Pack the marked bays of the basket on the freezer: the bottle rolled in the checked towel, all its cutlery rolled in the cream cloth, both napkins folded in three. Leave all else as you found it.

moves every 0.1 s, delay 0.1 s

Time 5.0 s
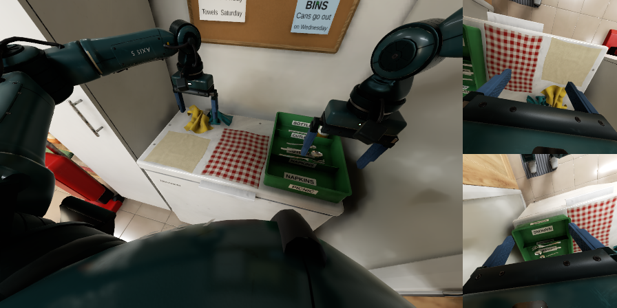C549 R557572310500600500405500531110e585475254 L471580368500600500405500530110e411531323

hold
B504503500
B514508500
B524513500
B525514500
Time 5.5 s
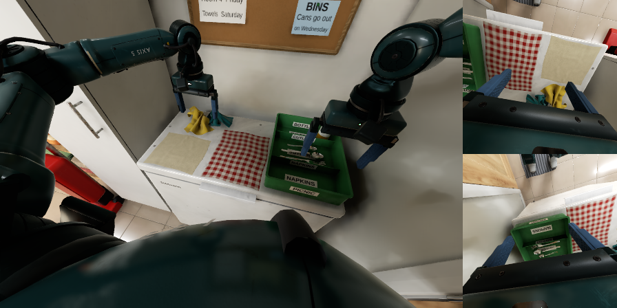C548 R557572310500600500405500531110e585475255 L471580368500600501405500530110e411531323

B516509500
hold
hold
B500500500
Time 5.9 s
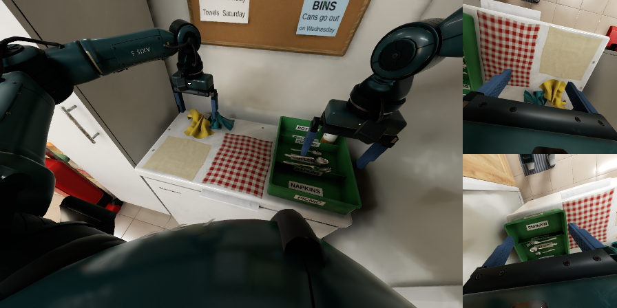C548 R557572310500600500405500531110e585475255 L471580368500600500405500530110e411531323

B502502500
B504503500
B505503500
B505503500
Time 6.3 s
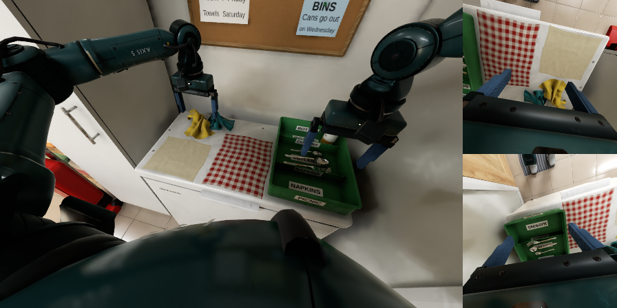C549 R557572310500600500405500531110e585475254 L471580368500600500405500530110e411531323

B506503500
B507503500
B507504500
B507505500
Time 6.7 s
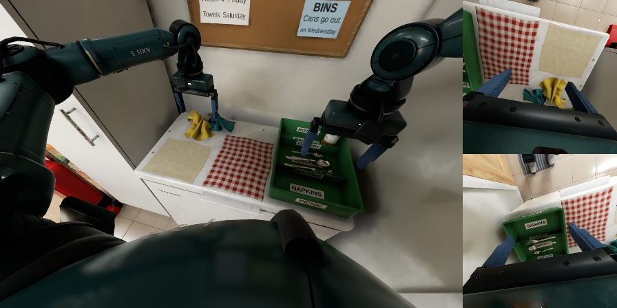C549 R557572310500600500405500531110e585475254 L471580367500600500405500530110e411531322

B508505500
B509505500
B509505500
B509505500
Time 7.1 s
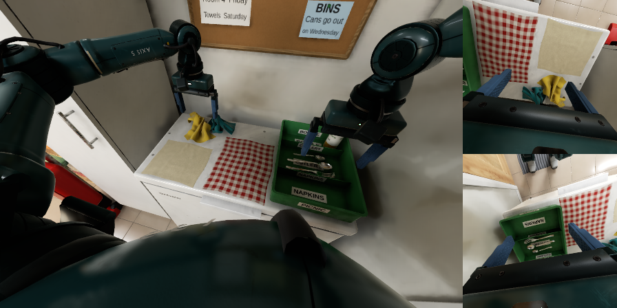C549 R557572310500600500405500531110e585475254 L471580367500600500405500530110e411531323

B510505500
B510505500
B510506500
B509506500
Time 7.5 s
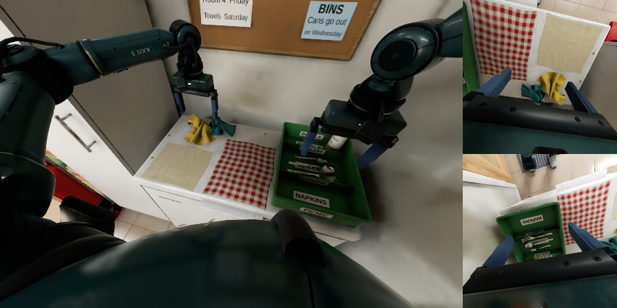C549 R557572310500600500405500531110e585475254 L471580367500600500405500530110e411531323

B510506500
B510505500
B509505500
B509505500
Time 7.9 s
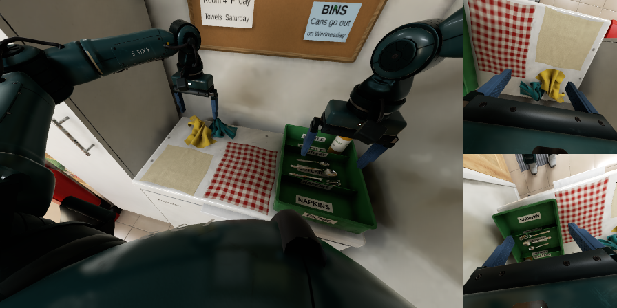C549 R557572310500600500405500531110e585475254 L471580367500600500405500530110e411531322

B509505500
B508505500
B507505499
B507504499
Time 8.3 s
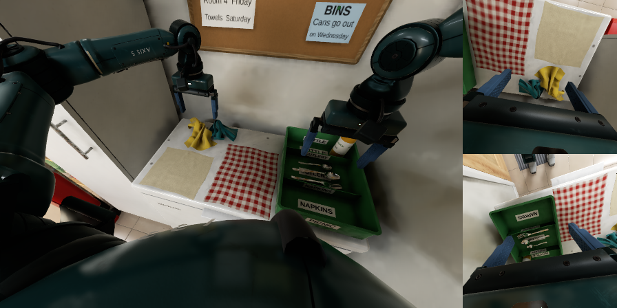C549 R557572310500600500405500531110e585475254 L471580367500600500405500530110e411531322

B507504500
B506503501
B505503500
B505502500
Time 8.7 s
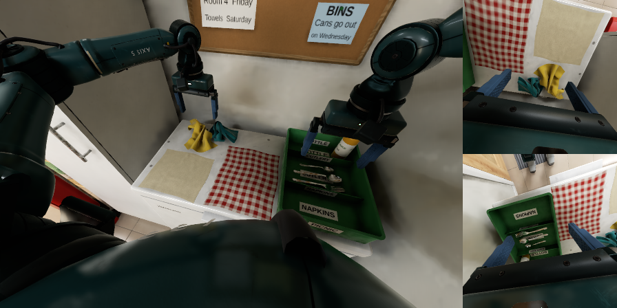C549 R557572310500600500405500531110e585475254 L471580367500600500405500530110e411531323

B504502500
B503502500
hold
B501501500
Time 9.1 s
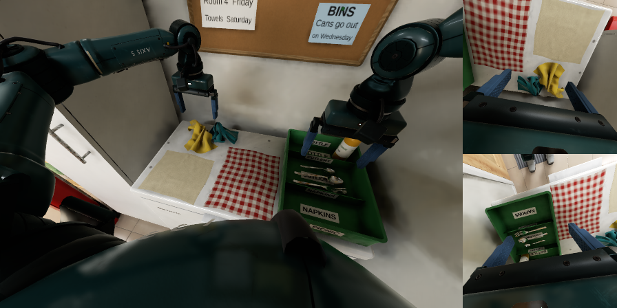C549 R557572310500600500405500531110e585475254 L471580367500600500405500530110e411531323

hold
hold
hold
hold
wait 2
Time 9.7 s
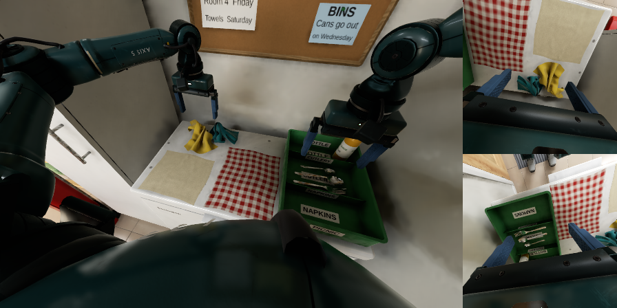C549 R557572310500600500405500531110e585475254 L471580368500600500405500530110e411531323

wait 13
R501502502500499499500
R502504504500498498500e503505505
R502506507501498497500e506508509
R503508510501497496500e508511512
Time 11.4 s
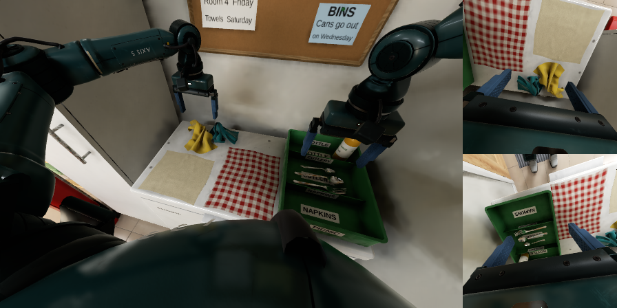C549 R557573311502600500404502529110e586476256 L471580368500600500405500530110e411531323

R504509514502496496500e508514514
R505512517503496495500e509518516
R506513521504497494500e510521519
R506514526505497493500e511525521
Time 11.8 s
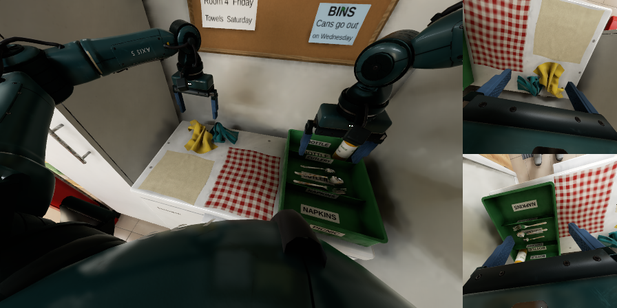C549 R559578317508600503403507524110e590483263 L471580368500600500405500530110e411531323

R507515529507497493500e512528521
R508517532509498493500e513532520
R510516535511500493500e513535519
R511517538513502493500e513538519
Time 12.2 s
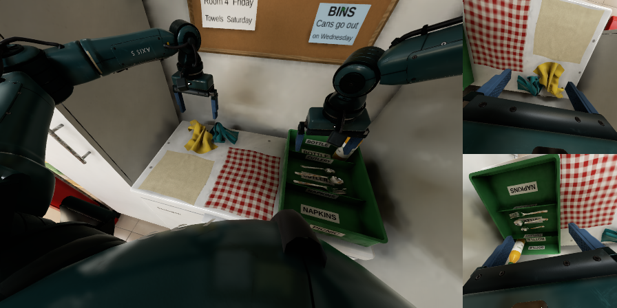C549 R562584329518597513403515521110e595496272 L471580368500600501405500530110e411531323

R513516540514504494500e513541517
R516515540516506494500e512543514
R520515539517509494500e512545511
R523514537518510494500e511545508
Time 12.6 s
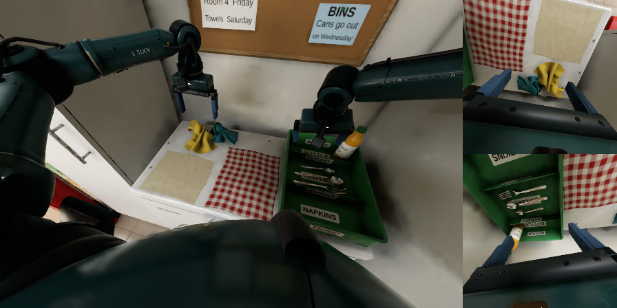C549 R567591345528591531407518531110e600514278 L471580367500600500405500530110e411531323

R527514533518512495500e511547505
R531514528518513495500e509544502
R535514523517515494500e508544499
R537514518517515494500e506543497 Le500500500
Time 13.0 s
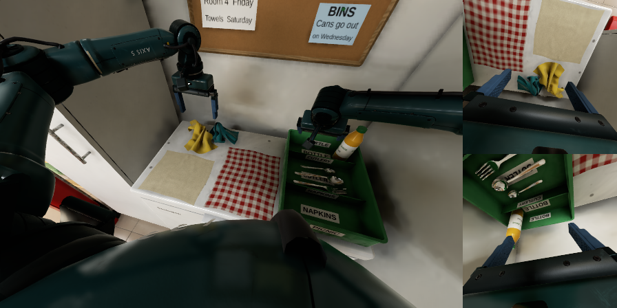C549 R580598360543577547417514554110e604533279 L471580368500600500405500530110e411531323

R538513512516515494500e506540494
R538512506515515494500e504537494
R536512502514514493500e503533493
R535511499512513493500e503530491
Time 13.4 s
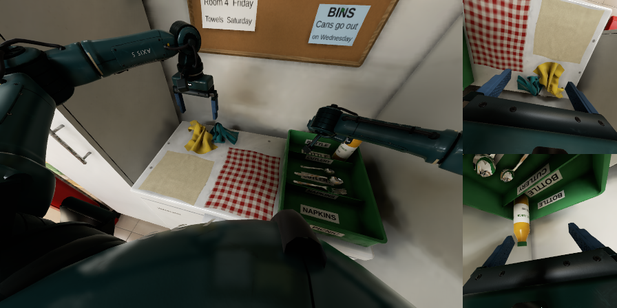C549 R596603363560562551432507573110e606548277 L471580367500600500405500530110e411531323

R532510496510512494500e502526491
R527508494509510495500e502522491
R522507493508508495500e502517492
R517505494506506496500e501513494
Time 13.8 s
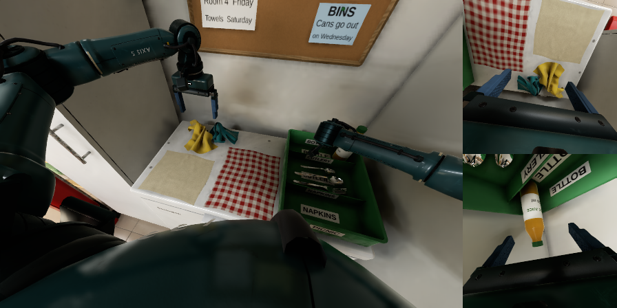C549 R606607362570552548442502582110e607558273 L471580368500600500405500530110e411531323

R512503495503504497500e500509497
R507502497501502498500e500505498
R502501499501501499500
R500500500
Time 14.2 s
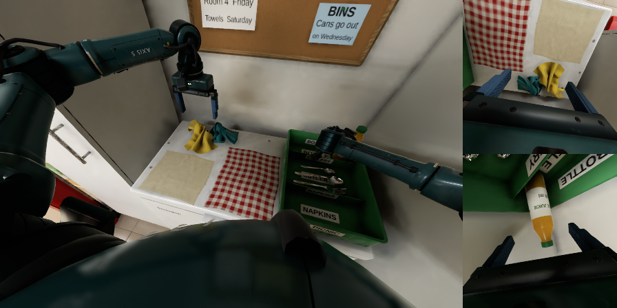C549 R611608360575547547447500585110e607560272 L471580368500600500405500530110e411531323

hold
hold
R507506507500500500490
R513513514500500500480
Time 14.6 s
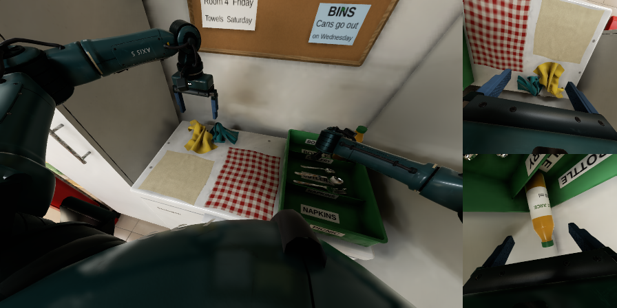C549 R611608360575547547447500585110e606561272 L471580368500600500405500530110e411531323

R515515516
R514513514500499500488
R514511512
R512510510500499500496
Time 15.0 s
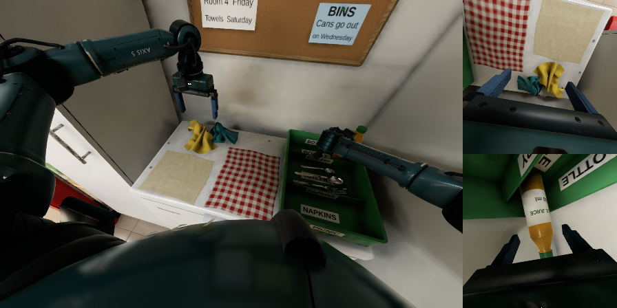C549 R617614366575547547447500585085e602563275 L471580368500600500405500530110e411531323

R512509509
R511508508500500500495
R511507507
R510505505
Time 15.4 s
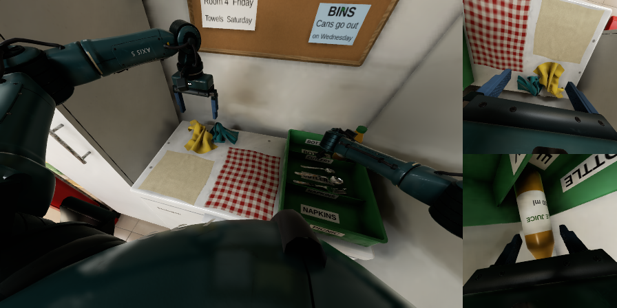C549 R622618370575547547447500585076e599565277 L471580368500600500405500530110e411531323

R506503502
hold
hold
hold
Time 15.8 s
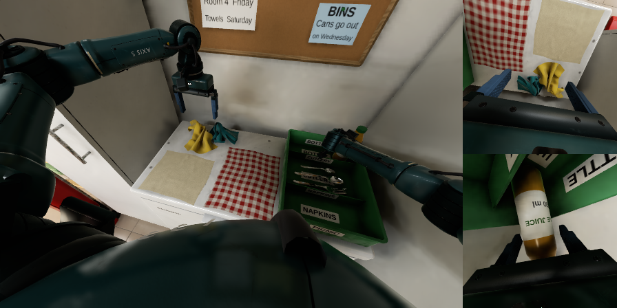C549 R624619371575547547447500585076e599565277 L471580368500600500405500530110e411531323

R500500500499500500460
R500500500499500500460
R500499501500500500460
R500500500501500500460
R500500500500500500460
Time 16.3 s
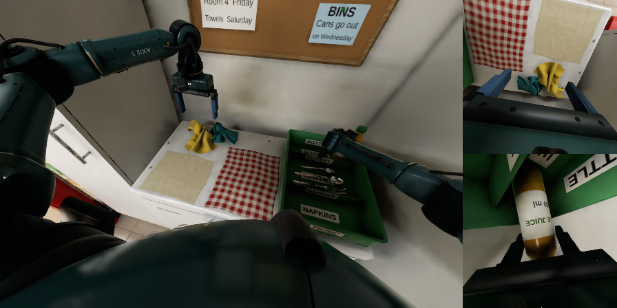C549 R624619371575547547447500585055e598565277 L471580368500600500405500530110e411531323

R500500500500500501490
R500500500500500501490
R500500500500500500490
hold
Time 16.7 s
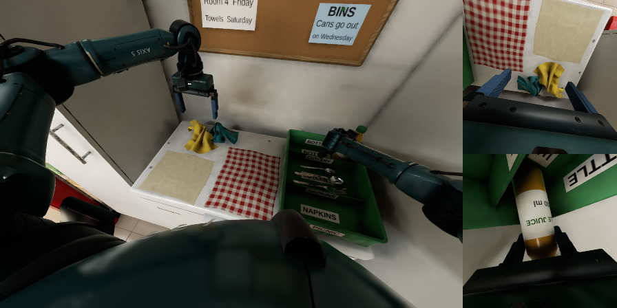C549 R624619371575547547447500585055e598565277 L471580368500600500405500530110e411531323

hold
R500500500
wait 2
R500490500
R499480500
R499471501501500500500e511484499
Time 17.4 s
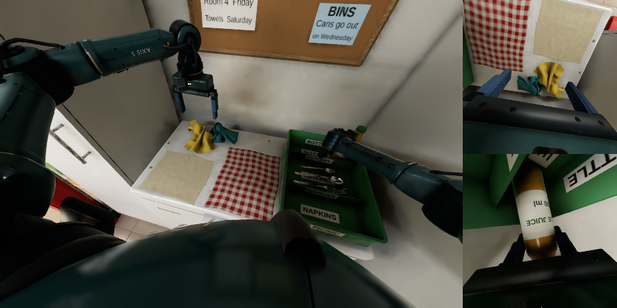C549 R624617371575547547447500585055e600563276 L471580367500600500405500530110e411531322

R497469500
R496465500
R493462499
R490462497
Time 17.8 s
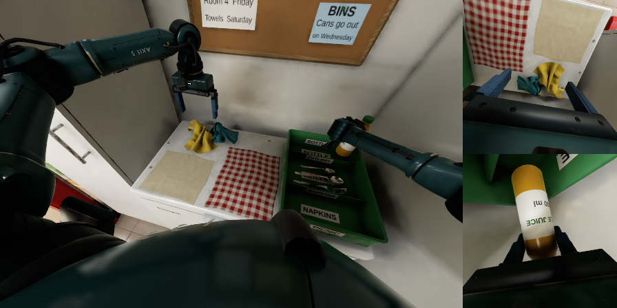C549 R623604371574547547447500585055e604557275 L471580367500600500405500530110e411531323

R487467496500501501500
R484480495500503505500e502488501
R482493494499504510500
R479500494498506514500
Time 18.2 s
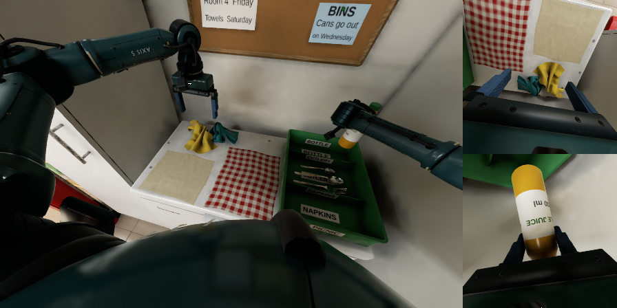C549 R617593369573551545449498586055e606552276 L471580368500600500405500530110e411531323

R477502493498507516500
R474502492498507516500
R472502491498506516500
R470501491498506516500
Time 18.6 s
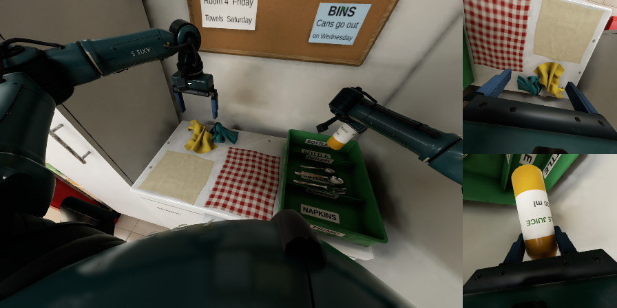C549 R607594366563568536459490591055e604553277 L471580367500600500405500530110e411531323

R469501491498507516500
R468501491498507516500e494500504
R466502491498507517500e494501504
R465501490498507517500e495503502
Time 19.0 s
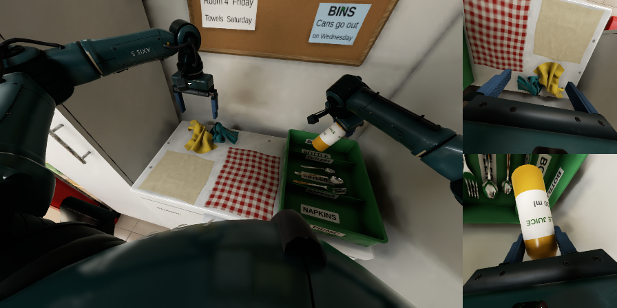C549 R594595362549583528471485594055e601553279 L471580367500600500405500530110e411531323

R464501490498506516500e494505503
R464501490498506516500e494505503
R465501490498507516500
R465501490498507517500
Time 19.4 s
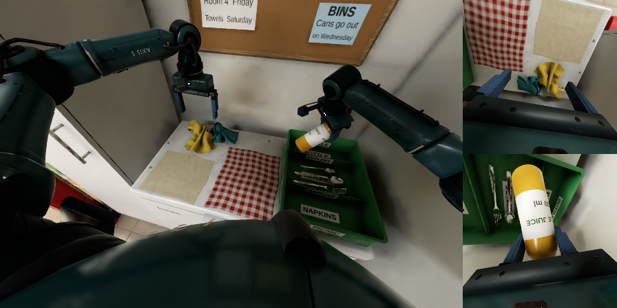C549 R579595358530593522484483597055e598556280 L471580367500600500405500530110e411531323

R464502490498506516500
R462504490498506516500
R459507489498507517500
R455512489498507517500
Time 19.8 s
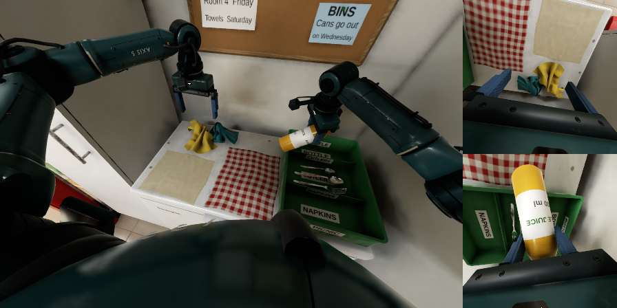C549 R564597354509598516497484599055e595561281 L471580368500600500405500530110e411531323

R454515488498507516500e490519498
R454518488498506516500e491520496
R455519488498506517500e491522494
R457521489498506517500
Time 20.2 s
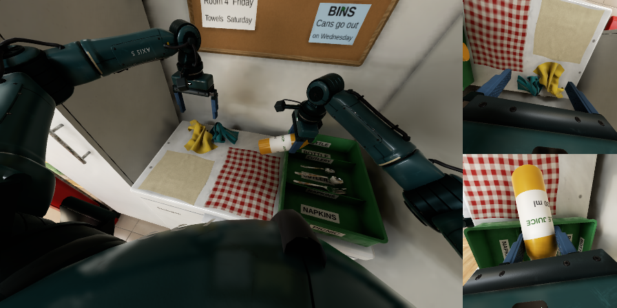C549 R545603348488598513511488599055e591570279 L471580368500600500405500530110e411531323

R460521490498507517500
R464522491498507517500
R469522492498506516500
R476521495499505514500
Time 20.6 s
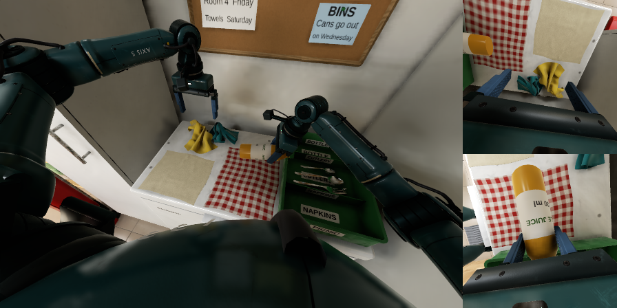C549 R527614344463592512524496597055e587580275 L471580367500600500405500530110e411531323

R483521497499504511500
R488521498
R490523498
R492524498
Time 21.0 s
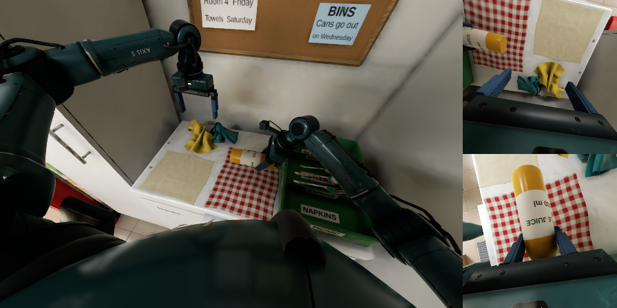C549 R522622343455588513527500596055e583586272 L471580367500600500405500530110e411531323

R494525498
R496525499
R497524500
R499515500
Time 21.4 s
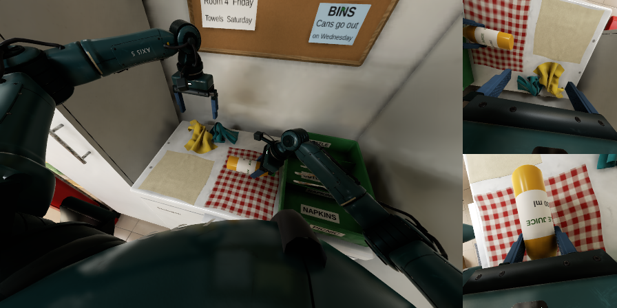C549 R519633343455589513527500596055e581590270 L471580367500600500405500530110e411531323

R499505499
hold
R500498500500500501500
hold
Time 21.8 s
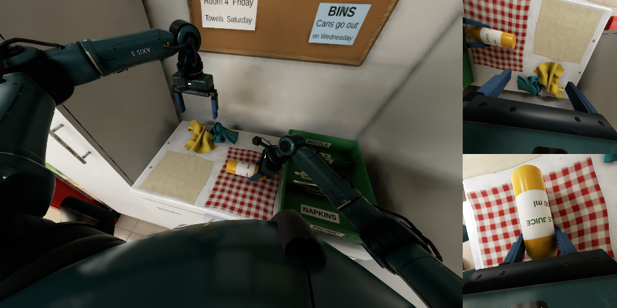C549 R519636342455589513527500596055e580590269 L471580368500600500405500530110e411531323

hold
hold
hold
R500500500
R500502500
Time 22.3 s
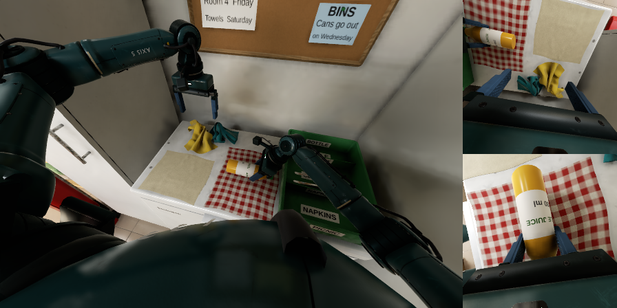C549 R519636343455588513527500596055e580590269 L471580367500600500405500530110e411531323

R500503499
R500503499
R500504500
R500504500
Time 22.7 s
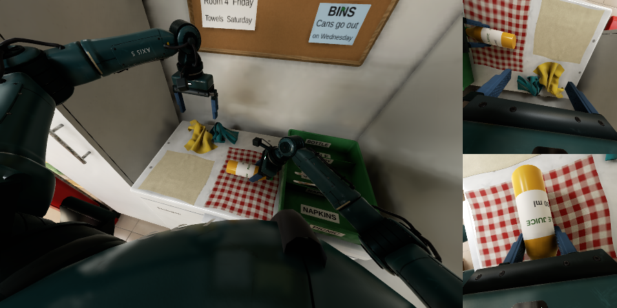C549 R519637342455588513527500596055e580591269 L471580368500600500405500530110e411531323

R500504500e502499500
R501503499
R501503500
R500503500501500501500
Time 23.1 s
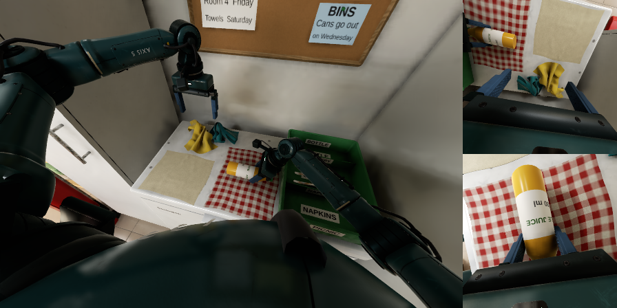C549 R519639342455588513527500596055e580591269 L471580367500600500405500530110e411531323

R499504500
R500504499
R500503499
R500503500
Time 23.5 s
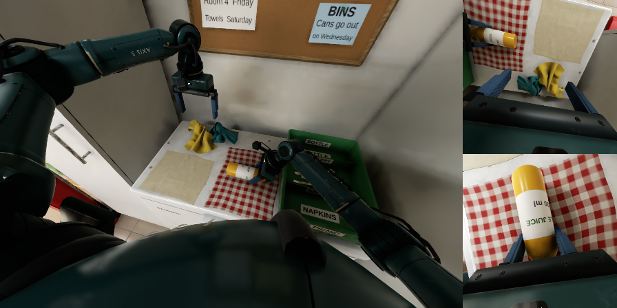C549 R519641342455588513527500596055e580591268 L471580368500600500405500530110e411531323

R500503500
R500499500
hold
hold
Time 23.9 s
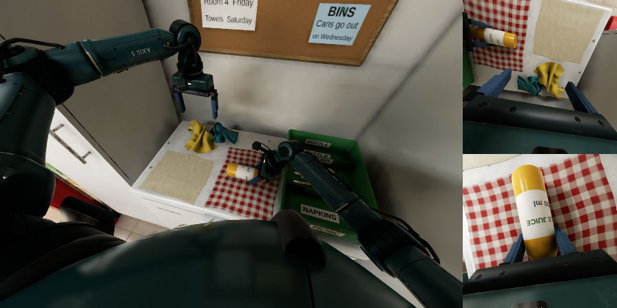C549 R519641342455588513527500596055e580591268 L471580368500600500405500530110e411531323

hold
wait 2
R500500500500500500517
hold
hold
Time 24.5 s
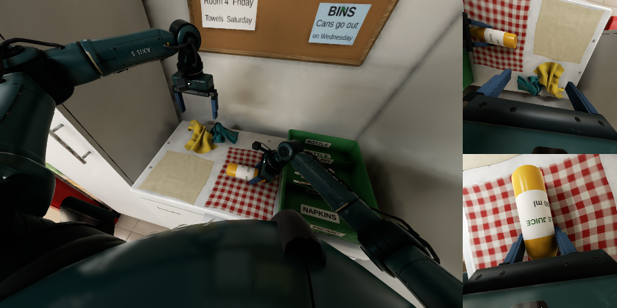C549 R519641342455588513527499596063e580591269 L471580368500600500405500530110e411531323

hold
hold
hold
R502488499 L499502496500498500497
R504475499 L499504493500496500494
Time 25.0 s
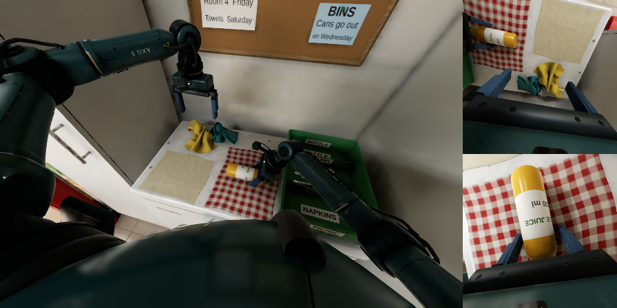C549 R519641342455588513527500596072e580591268 L471580367500600500405500530110e411531322

R505469499 L499505491500495500500
R504472498 L499505491500494500497
R504475499 L499505490499494500500
R503478499500499500497 L499506490499494500496
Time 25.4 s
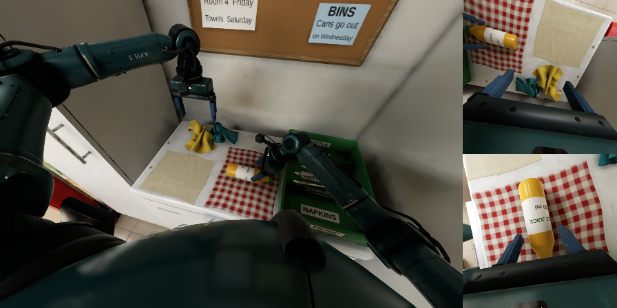C549 R521629342455588514527499596072e584588269 L470582364500600501402500522101e408532321

R504483498500496498500 L499506491500493500500
R505487497501491496497 L499506491500492500496
R504489495503487494500 L499506490500491500500
R504490494503484493497 L500507490500490500496
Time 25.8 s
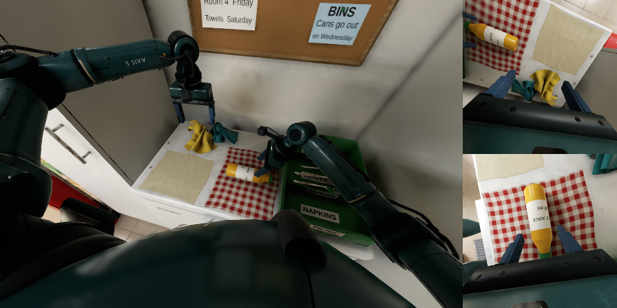C549 R523622341457590511519497598067e585585271 L470585360500600500401500512093e406533320

R503491492503483492500 L500507490500490500500
R503492491503484492496 L501508490500490500496
R503492490503484493500e506489505 L501508490500489500500
R503492490503483493500 L501508489500489500496
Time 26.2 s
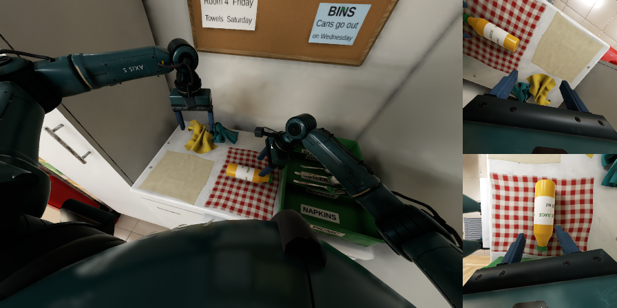C549 R524619337465593506495491599060e587581274 L470588356500600500400500497085e405534319

R502493489503483492500 L501508489499490500500
R502494488503483492494 L501508489499490500496
R502495488503484493500 L502508490500489499500
R502496488503483493500 L502508490500489500495
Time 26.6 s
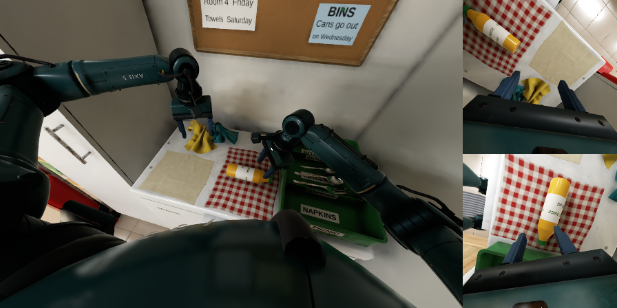C549 R525616332475597504467488594054e589578275 L471592351500600500402500479077e403536318

R502496489503483492500 L502508490500490500500
R502497490503483492495 L502508490500490500497
R502499490503484493500 L501509490500490500500
R502499491503483495500 L502509490500490500500
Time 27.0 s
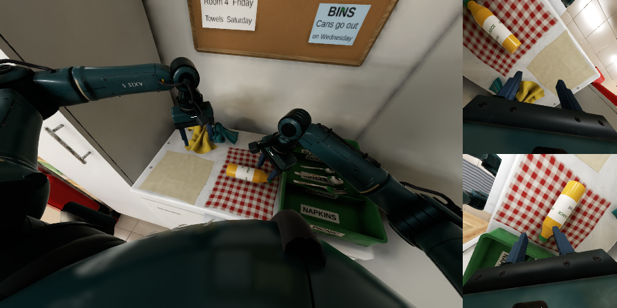C549 R526615327485599504444488582049e590576276 L472595346500600500406500465069e402537318

R501500491501482496500 L502508490500491500500
R501500491500482497500 L502508490500491500495
R501500491500482498500 L502508490500491500500
R501501491501482498497 L503509490500491500500
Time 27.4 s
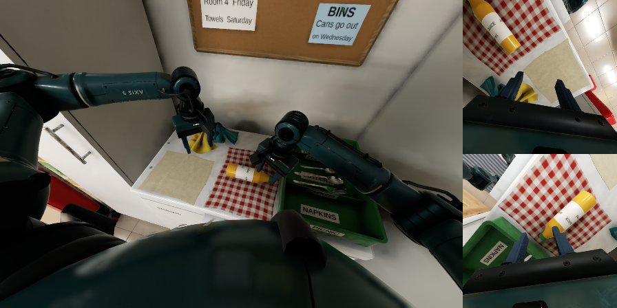C549 R527615324489599502424490564049e591575276 L473599342500600500412500453064e402539317

R501501491501481498500 L503509490500491500500
R501501492500483499500 L503508490499492500500
R501501495500489499500 L502504494
L501501498500498500497
